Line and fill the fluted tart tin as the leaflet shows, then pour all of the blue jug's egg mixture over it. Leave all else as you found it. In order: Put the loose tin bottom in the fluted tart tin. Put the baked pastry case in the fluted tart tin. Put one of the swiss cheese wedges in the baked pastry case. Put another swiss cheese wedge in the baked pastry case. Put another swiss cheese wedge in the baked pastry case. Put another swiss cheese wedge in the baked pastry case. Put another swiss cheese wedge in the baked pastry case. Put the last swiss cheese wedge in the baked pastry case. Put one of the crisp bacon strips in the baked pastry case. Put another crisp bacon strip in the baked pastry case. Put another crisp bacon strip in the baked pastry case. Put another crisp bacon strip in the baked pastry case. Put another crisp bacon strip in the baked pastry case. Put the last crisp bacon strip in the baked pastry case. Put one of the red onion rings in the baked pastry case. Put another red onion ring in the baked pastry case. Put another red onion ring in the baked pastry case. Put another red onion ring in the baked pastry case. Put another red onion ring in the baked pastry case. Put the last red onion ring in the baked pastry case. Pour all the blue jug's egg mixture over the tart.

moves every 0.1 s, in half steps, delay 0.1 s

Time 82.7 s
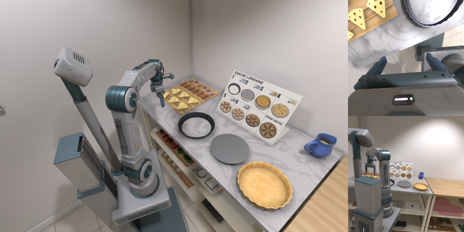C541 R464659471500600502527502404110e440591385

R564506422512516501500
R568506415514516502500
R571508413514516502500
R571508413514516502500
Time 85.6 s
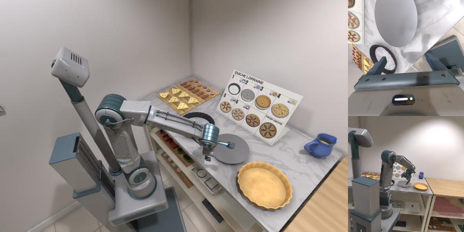C541 R526675384514589543473545415110e435590366

R499500498 B445503432
B440504425
B437505420
R501500498 B435505417
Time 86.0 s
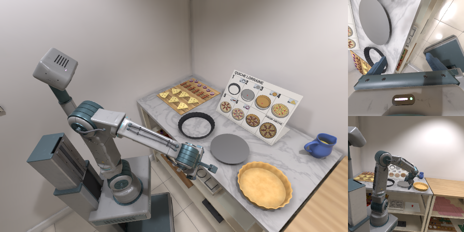C541 R506675360521589540458545421110e414590359

B436505421
B439504425
B445504430
R501500502 B452503440
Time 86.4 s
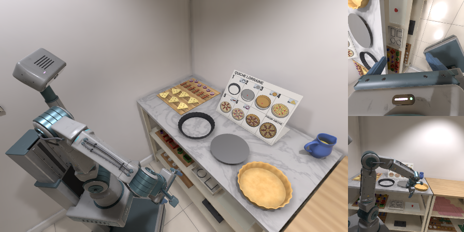C541 R477675336530589534441545433110e387590356

B460502450
B470501465
B481501477
hold
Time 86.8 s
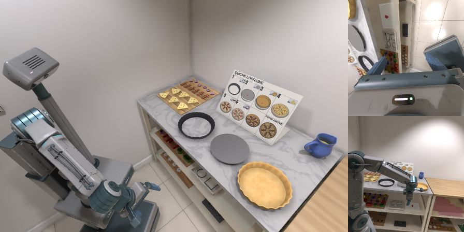C541 R455674324535589529432545442110e369590357

R503502503 B497501503
B495501514
R499498502 B489500525
B485500535
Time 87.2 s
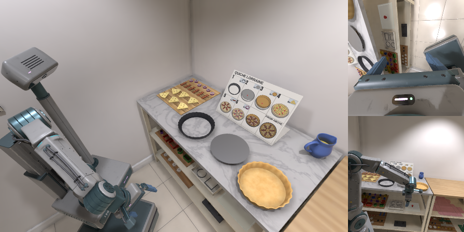C541 R453675325535589529432545443110e367590358

R500500500 B481500544
B477499552
R499500502501498498500 B473499561
B470498570
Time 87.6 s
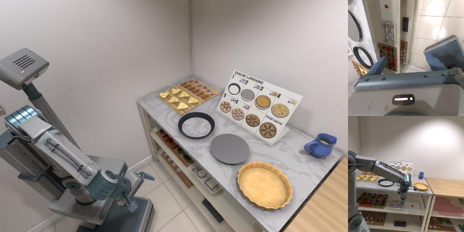C541 R450675338531589532438545436110e361590362

B468498576
R500500500 B465497583
B463497586
B461497589
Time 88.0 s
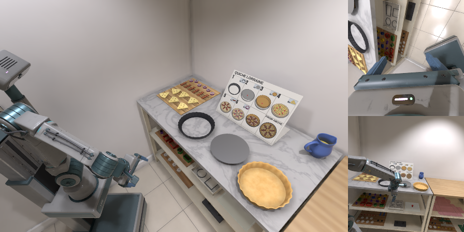C541 R442675361525589539453546425110e349590367

B460497590
R500500500 B460496592
B460496593
B460496591
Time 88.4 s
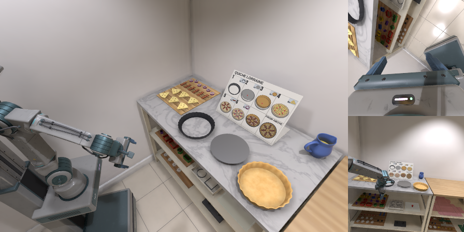C541 R425675387515589543473546415110e334590370

B461496587
B463496584
B465496579
B467497571
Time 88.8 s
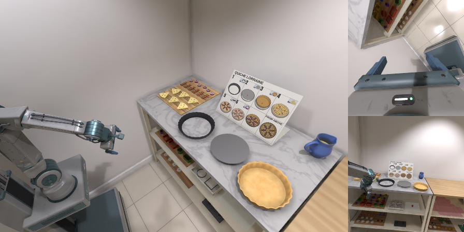C541 R403675408504589546494546411110e319590369

B469497564
B473498557
R501500498 B476498551
B480498542
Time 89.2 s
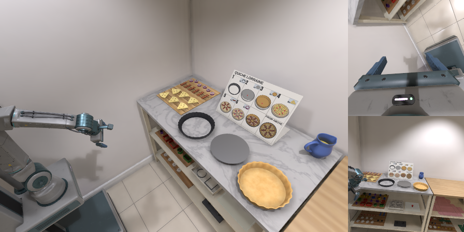C541 R382675420495589546512546412110e308590366

R502500499 B484498534
B489499524
B494499515
R502500499
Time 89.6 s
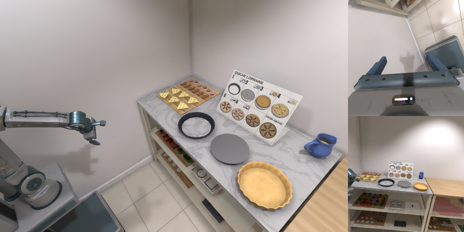C541 R370675424490589545520546413110e302590363

hold
hold
hold
B500500500
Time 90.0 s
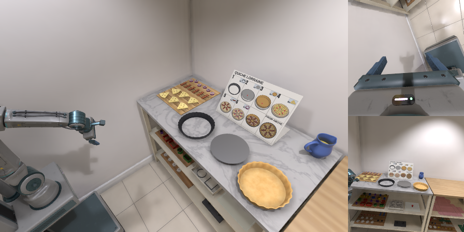C541 R370675425490589545521546414110e301590363

B502500499
B508500498
B516500498
B525500498
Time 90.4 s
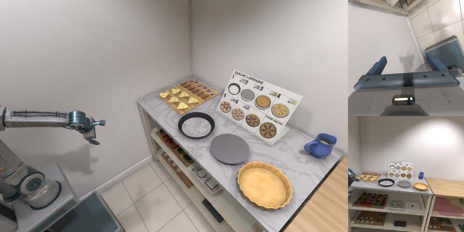C541 R371674425490589545521546414110e302590363

B533500499
B541500498
B548500497
B554500494
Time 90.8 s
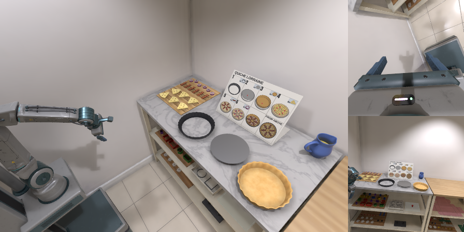C541 R380675432491589545520546413110e311590372

B560500493
B565500491
B570500491
B573500489
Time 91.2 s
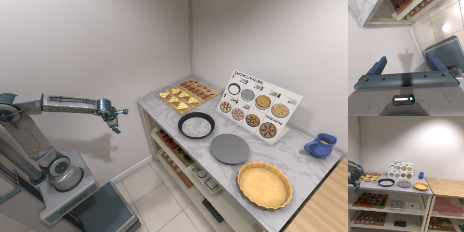C541 R399675447492589545518546413110e328590387

B575500489
B577500487
B577500487
B577499487
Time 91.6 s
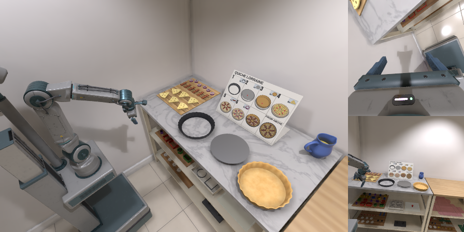C541 R423675464493589545515546412110e351590407

B575499487
B573499488
B569500490
B565500491
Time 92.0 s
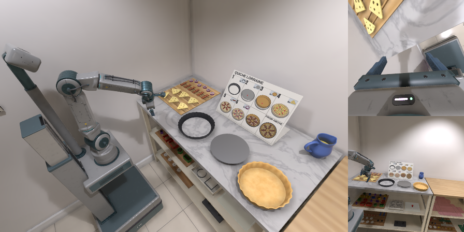C541 R449675480494589545512546412110e374590426

B560500491
B555500490
B548500491
B541500493
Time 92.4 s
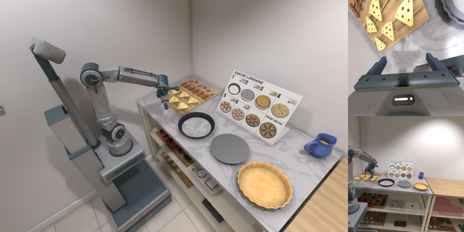C541 R470675494495589546510546412110e394590441

B533500494
B525500496
B516500497
B507500499
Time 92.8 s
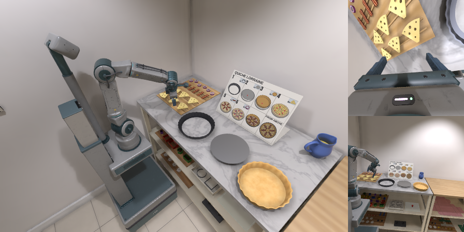C541 R482675501496589546508546411110e405590449

hold
hold
R507500483504504499469 B500500500
R516500465509510498500
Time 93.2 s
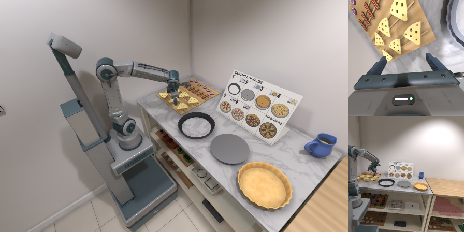C541 R484675501496589546508546412110e407590450

R527500439513516497500
R535500422517522498500
R542500406521526497500
R546498396524528496500
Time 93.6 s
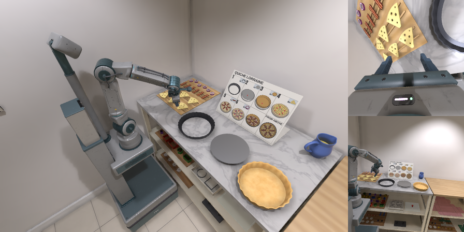C541 R488675491502585553500553415079e406590448

R547498392524528494500
R547500392524528494500
R550500391524528494500
R550502389522530494500
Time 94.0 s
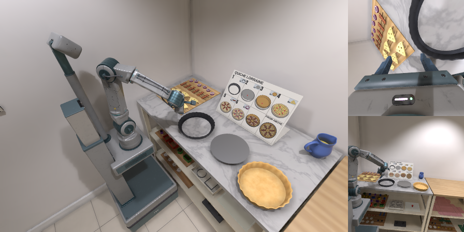C541 R497674469516574565487567427079e411591451

R550504389523530492500
R548504389521528491500
R551508387522528489500
R551508387522528489500
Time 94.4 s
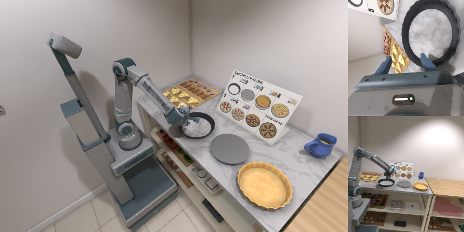C541 R507675447533562571477578442079e430595456

R549512387520530487500
R549512387520530487500e589548453
R548514389519530484500e581552445
R549516387519530484500e571554436
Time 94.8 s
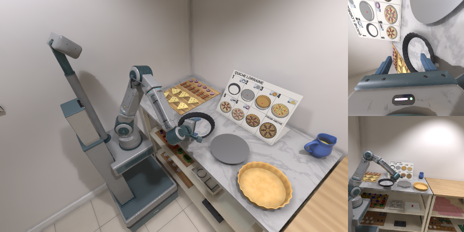C541 R517677424552548571474588459079e449603449

R547514386519530484500e558554429
R546514388519528484500e542548420
R541514401516526486500e521538421
R535512414514522487500
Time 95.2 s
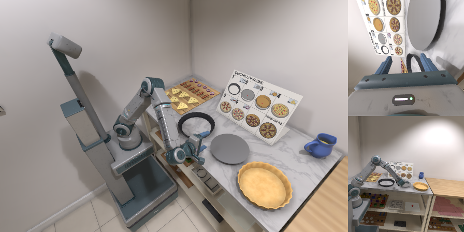C541 R526681401570533564478595476079e462614435

R525508438511516490500
R519506461507512496500
R509500482503506497500
hold
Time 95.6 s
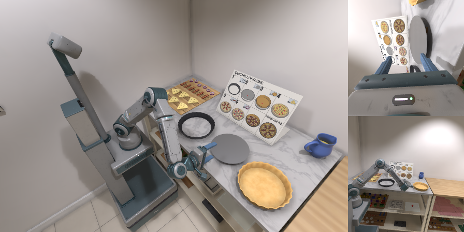C541 R532683387579523557482597487079e464620424

hold
hold
hold
hold
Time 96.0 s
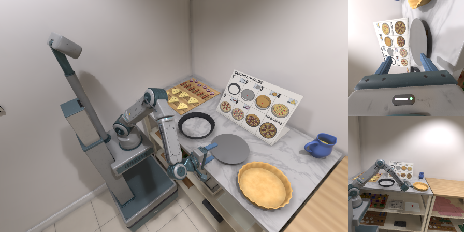C541 R532683387579522557483598487079e464620424

R505518503
R510534509
R515550512
R517548515
R521538516
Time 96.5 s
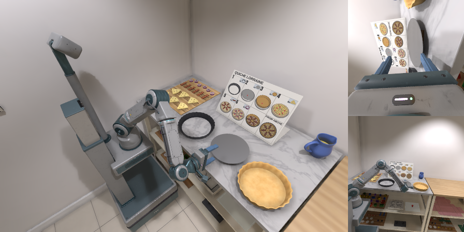C541 R534688388579522557483598487079e467623423

R526522517
R528510520
R526504519
R524502519
